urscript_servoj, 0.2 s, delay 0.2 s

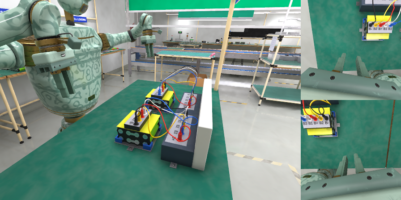R joints 85 82 -47 132 149 -133 89, 370 -348 252, 15 2 -99, 19 -98 1, 20. L joints 121 79 -84 126 146 -124 79, 399 341 272, 17 -4 -98, -24 -97 0, 32. Torso joints 267. Base. Camera 752 -695 431, -29 86 -41, 95 32 1
servoj([1.4755, 1.4228, -0.8248, 2.3053, 2.6068, -2.3143, 1.5456]) # right
rq_move(208) # right
servoj([2.1093, 1.3711, -1.4736, 2.1968, 2.5446, -2.1621, 1.3718]) # left
rq_move(182) # left
set_torso([0.267])
set_base([0.000, 0.000, 0.0000])

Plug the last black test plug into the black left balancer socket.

servoj([1.4750, 1.4227, -0.8248, 2.3049, 2.6060, -2.3142, 1.5451]) # right
servoj([2.0920, 1.4514, -1.4876, 2.3066, 2.5417, -2.1530, 1.4204]) # left
